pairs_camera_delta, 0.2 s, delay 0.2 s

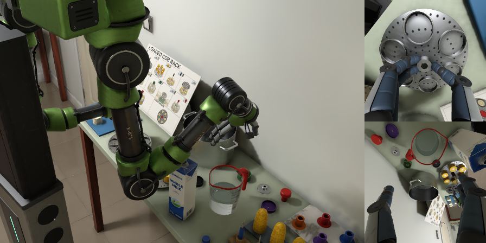R 168 46 1229, -12 58 81, -96 14 -24, 126, tips 0 -75 145, 12 74 147, -12 74 147. L -229 74 1661, -3 82 57, 13 -56 82, 21, tips 0 20 145, 12 -18 147, -12 -18 146. Base. Camera 1902, 3 -82 -57

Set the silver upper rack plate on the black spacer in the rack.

R: position x=+0 y=+0 z=+0 rotation rx=+0.0 ry=+0.0 rz=+0.0 thumb thumb_x=+0 thumb_y=-1 thumb_z=+0 index index_x=+0 index_y=+0 index_z=+0 middle middle_x=+0 middle_y=+0 middle_z=+0 | L: position x=+12 y=-45 z=-48 rotation rx=+0.1 ry=+0.0 rz=+0.0 grip=-15 thumb thumb_x=+0 thumb_y=-16 thumb_z=-6 index index_x=+0 index_y=+14 index_z=-6 middle middle_x=+0 middle_y=+14 middle_z=-5 | base forward=+0 left=+0 turn_left=+0.0
